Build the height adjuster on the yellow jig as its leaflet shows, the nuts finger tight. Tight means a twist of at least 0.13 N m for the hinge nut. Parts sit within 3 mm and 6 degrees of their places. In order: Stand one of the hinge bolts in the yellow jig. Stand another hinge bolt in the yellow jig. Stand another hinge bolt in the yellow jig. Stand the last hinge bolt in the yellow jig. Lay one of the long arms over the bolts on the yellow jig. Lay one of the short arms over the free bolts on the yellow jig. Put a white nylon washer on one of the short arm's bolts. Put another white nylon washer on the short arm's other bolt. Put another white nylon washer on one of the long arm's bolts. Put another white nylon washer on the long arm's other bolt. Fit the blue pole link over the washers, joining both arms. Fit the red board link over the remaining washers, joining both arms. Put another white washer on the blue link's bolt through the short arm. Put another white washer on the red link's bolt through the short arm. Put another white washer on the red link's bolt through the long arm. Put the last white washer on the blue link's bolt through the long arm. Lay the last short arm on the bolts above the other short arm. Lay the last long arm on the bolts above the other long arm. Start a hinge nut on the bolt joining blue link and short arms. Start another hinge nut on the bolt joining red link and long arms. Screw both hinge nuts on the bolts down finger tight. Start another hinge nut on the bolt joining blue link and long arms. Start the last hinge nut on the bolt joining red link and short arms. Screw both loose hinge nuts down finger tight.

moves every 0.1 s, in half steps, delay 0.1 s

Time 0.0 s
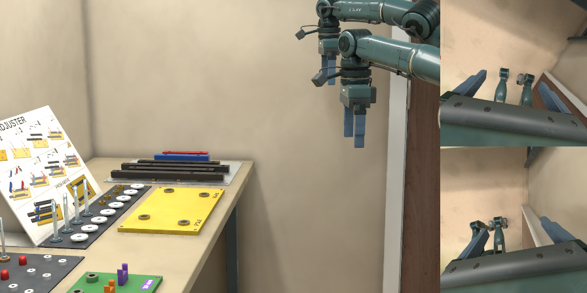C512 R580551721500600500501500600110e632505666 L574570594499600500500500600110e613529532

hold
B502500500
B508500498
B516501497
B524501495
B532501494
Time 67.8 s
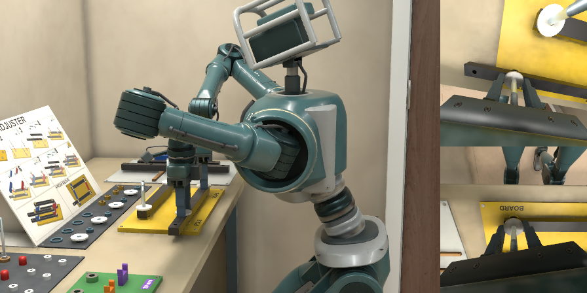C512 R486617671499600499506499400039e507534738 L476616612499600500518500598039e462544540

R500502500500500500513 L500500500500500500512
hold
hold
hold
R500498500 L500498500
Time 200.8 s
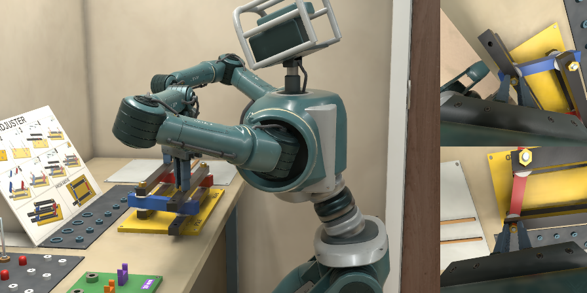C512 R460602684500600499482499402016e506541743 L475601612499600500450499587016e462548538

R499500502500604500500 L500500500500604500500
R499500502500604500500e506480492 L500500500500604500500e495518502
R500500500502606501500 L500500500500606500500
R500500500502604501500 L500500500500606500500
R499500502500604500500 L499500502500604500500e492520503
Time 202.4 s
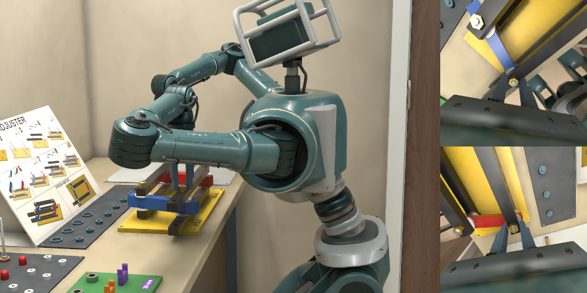C512 R460602684499600499404500529025e509533740 L475601612499600500592501540025e458557540

R500500500500456500500e497504501 L500500500500456500500e505486494
R500500500500416500500 L500500500500416500500
R500500500500398500500 L500500500500398500500
R499502502500396500500 L500500500500396500500e507480495
R499500502500394500500 L500500500500394500500
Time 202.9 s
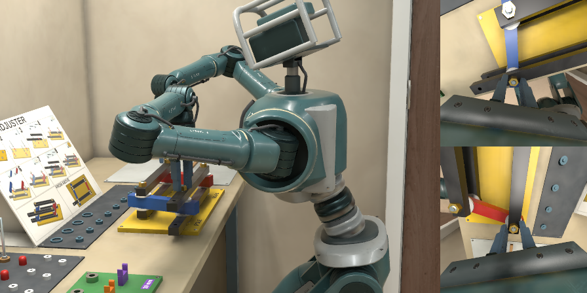C512 R460602683500600499403500476025e508536741 L475601612499600500559501581025e459554539

R500500500500394500500e496514504 L500500500500394500500
R500500500500394500500 L500500500502394501500
R500500500500394500500 L500500500502394501500e510476494
R500500500500394500500 L500500500500394500500
R500500500500394500500 L500500500500394500500
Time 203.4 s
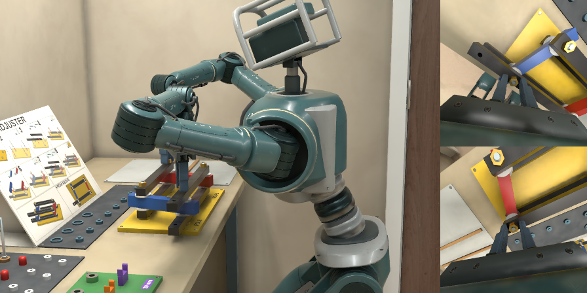C512 R460602684500600499469499405025e507541742 L475601612498600500463499593025e461548538

R500500500500394500500e498514504 L500500500501394498500e510478498
R500500500500396500500 L501498498500396500500
R500500500500394500500 L500498500500394500500
R500502500500394500500 L500500500500396500500e511476501
R500500500500396500500 L500500500500396500500
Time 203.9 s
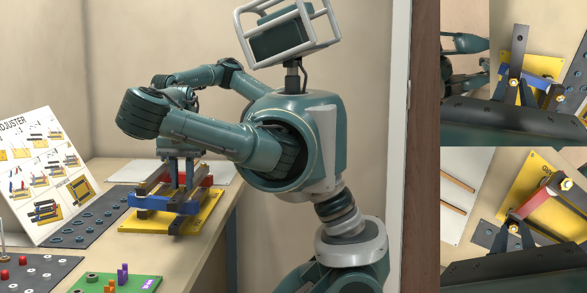C512 R460602684500600500564500423025e505546744 L475601612499600500402499518025e464543538

R500500500500396500500e498512504 L500500500500396500500
R500500500500396500500 L500500500500394500500
R500500500498394499500e499510502 L500500500500394500500e514472503
R500500500498396499500 L500500500500396500500
R500500500500394500500 L500500500500394500500
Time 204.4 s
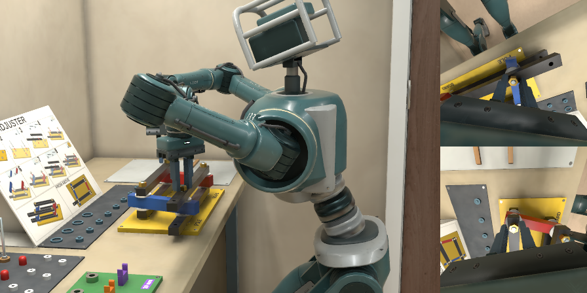C512 R460602684500600500599500513025e504549744 L475601612499600500432500427025e467536538

R500500500500394500500 L500500500500396500500
R500500500500394500500e497508501 L500500500500394500500e518470504
R500500500500396500500 L500500500500394500500
R500500500500396500500 L500500500500396500500
R500500500500396500500 L500500500500396500500
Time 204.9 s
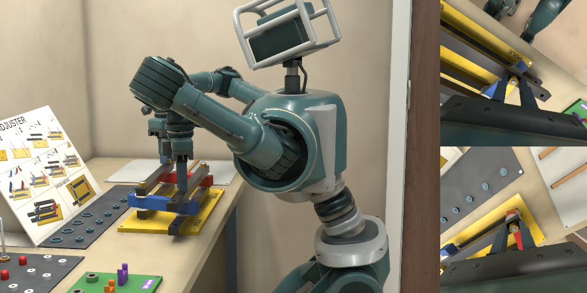C512 R460602684500600499542501591025e504553745 L475601612499600501527501404025e472528539

R500500500500404500500e497506501 L500500500500404500500e521470508
R500500500500438500500 L500498500500440500500
R500500500 L500498500500480500500
hold
R500500500500500500482 L500500500500500500482
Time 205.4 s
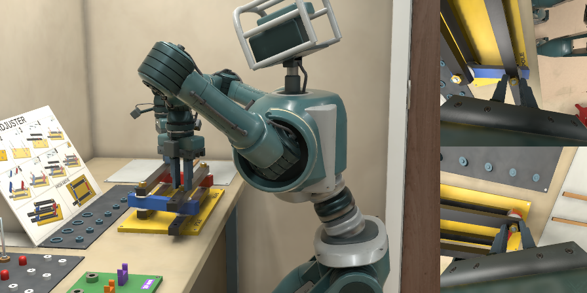C512 R460602684500600499476501597025e503555745 L475601612499600501581501441025e475523540

hold
hold
hold
R500500500500508500500 L500500500500508500500
R500500500500546500500 L500500500500546500500
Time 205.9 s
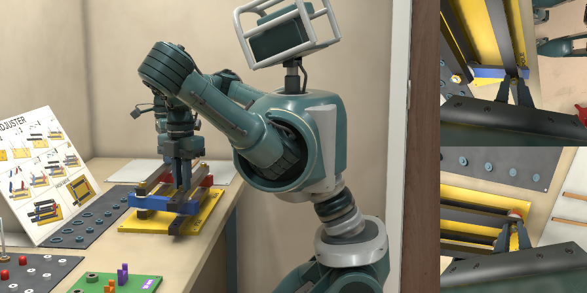C512 R460602684500600499476501597017e503555745 L475601612499600501581501441016e475523540

R500500500500584500500 L500502500500584500500
R500500500500602500500e504484497 L500502500500602500500
R500500500500604500500 L500502500498604499500
R500500500500606500500 L500502500498606499500e484524496
R500500500500604500500 L500502500500604500500
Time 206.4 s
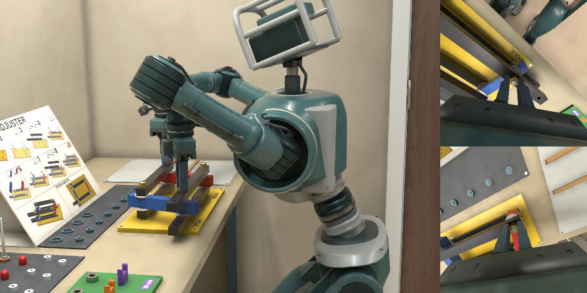C512 R460602684500600500548501588017e504552745 L475601612499600500519501402016e471530539

R500500500500604500500 L501502498500604500500
R500500500500606500500e504484497 L501502498500606500500e486524497
R500500500500604500500 L500502500500606500500
R501500498500606500500 L500502500500606500500
R500500500500606500500 L501502498500604500500
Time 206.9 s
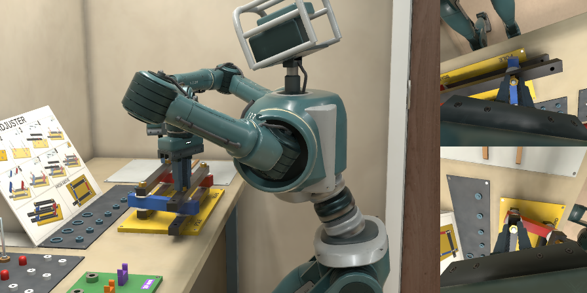C512 R460602684500600500600500507016e505549744 L475601612499600501428500431016e467536538

R500500500500604500500e504482496 L501502498500604500500e491520500
R498500499500604500500 L500502500500606500500
R498500499500606500500 L500502500500606500500
R498500499500606500500 L500502500500604500500e490520502
R500502500500606500500 L500502500500606500500
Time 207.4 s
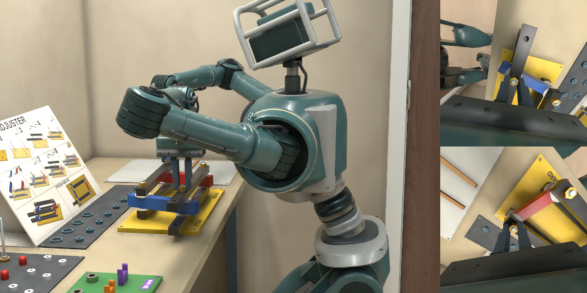C512 R460602684500600499559499419016e505545744 L475601612499600501403499524016e464543538

R500502500500606500500e508480497 L500502500500606500500
R498502499500604500500 L498502499500604500500
R498502499502604501500 L498502499500606500500e493518501
R498502499500604500500 L500502500500604500500
R500502500500606500500 L500502500500606500500
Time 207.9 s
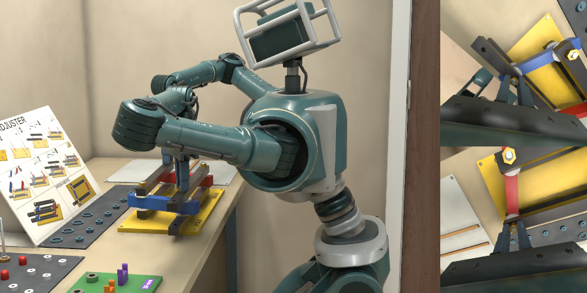C512 R460602684500600500464500407016e507540742 L475601612499600500468499595016e461549538

R500502500500606500500 L500502500500606500500
R500502500500606500500e506478492 L500502500500606500500e495518502
R499502502500606500500 L499502502500606500500
R499502502500604500500 L499502502500604500500
R500502500500596500500 L499502502500596500500e495516502
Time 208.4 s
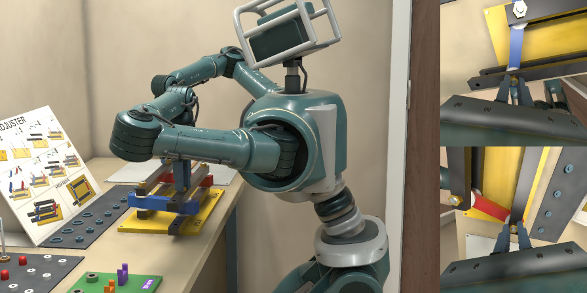C512 R460602684500600499402500482016e508536741 L475601612499600500564501577016e459555539

R500502500502560501500 L500500500500560500500
R500502500500522500500 L500500500500522500500
hold
hold
R500500500500498500510 L499500502501498498510
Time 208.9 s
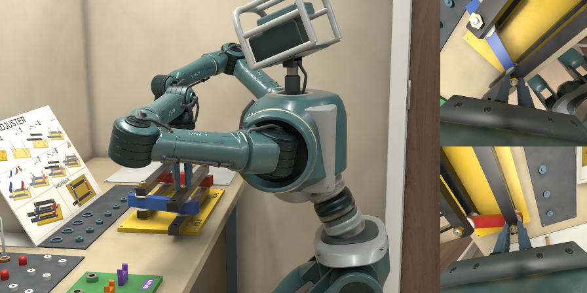C512 R460602683500600499404500529016e509533740 L475601612499600500592501540016e458557540

R499500502500498500509 L499500502501500498509
L500500500500500500500
R500500500
R501500498500492500500 L500500500500492500500
R500500500500456500500 L500502500500456500500
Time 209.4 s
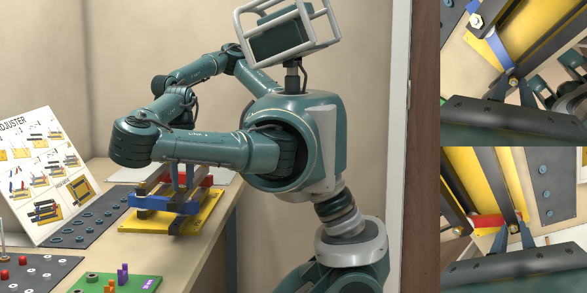C512 R460602684500600499404500528025e509533740 L475601612499600500592501540025e458557540

R500500500500416500500 L500500500500416500500
R500500500500398500500e495514506 L500500500500398500500e507478495
R500500500500396500500 L500500500500396500500
R500500500500396500500 L500500500500396500500
R500502500500396500500 L500500500500396500500e508480497
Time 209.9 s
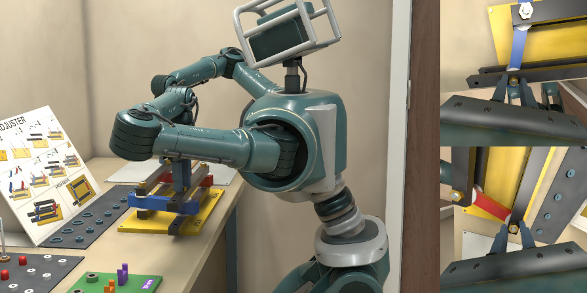C512 R460602683500600499410500456025e508537741 L475601612499600500541500591025e460553539

R500500500500394500500 L500500500500394500500
R500500500500396500500e497512505 L500500500500396500500
R498500499499394502500 L500500500500394500500
R500500500500394500500 L500500500500394500500e511476496
R500500500500394500500 L500500500500394500500
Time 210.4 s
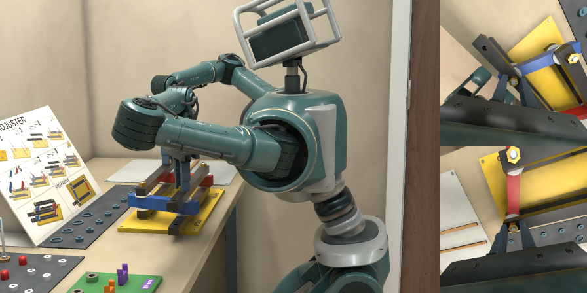C512 R460602683500600499488499401025e506542743 L475601612499600500445499584025e462548538

R500500500500396500500e496512503 L500498500500394500500
R500500500500394500500 L500500500500394500500
R500500500500394500500 L500500500500396500500e512474499
R500502500500394500500 L500500500500394500500
R500500500500394500500 L500500500500394500500
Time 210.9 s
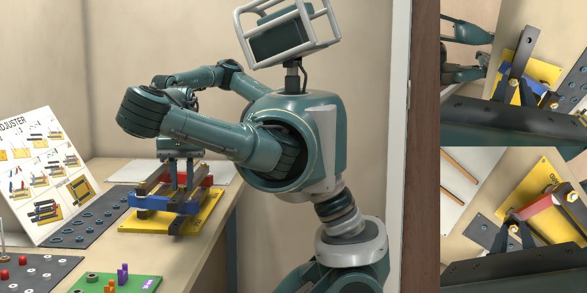C512 R460602684500600500578500437025e505546744 L475601612499600500400499498025e465541538

R500500500500394500500e498510504 L500500500500394500500
R500500500500396500500 L500500500500396500500
R500500500500396500500 L500500500500396500500e514472503
R500500500500394500500 L500500500500394500500
R500500500500396500500 L500500500500396500500
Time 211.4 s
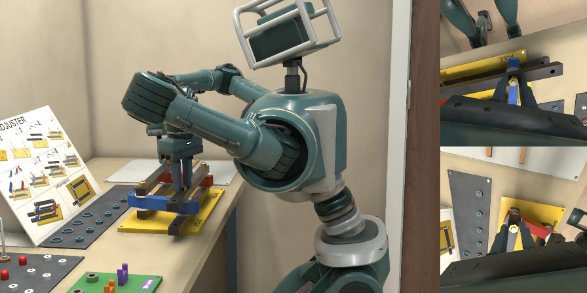C512 R460602684499600500595501532025e504550745 L475601612499600501448500414025e468535538

R500502500500394500500e498506499 L501500498500394500500
R500500500500396500500 L500500500500394500500e520470505
R500498500500396500500 L500500500500396500500
R499500502500394500500 L500498500500396500500
R500502500500402500500 L498500499500402500500
